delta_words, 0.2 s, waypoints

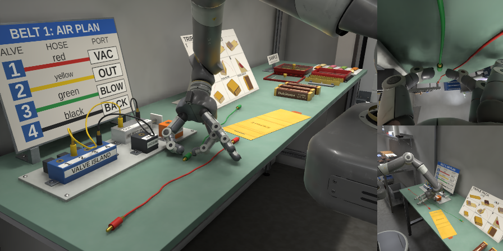R 1 389 873, -19 75 -64, 91 -11 -40, 23, tips 0 -24 158, 30 124 158, 0 22 160, -30 125 156. Camera 406, 0 34 94, 100 -1 0

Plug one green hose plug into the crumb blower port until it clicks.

R right 1 down 6 near 1 tipaway 1 ccw 1 open 1t500500500i500502499m500500500r500500500
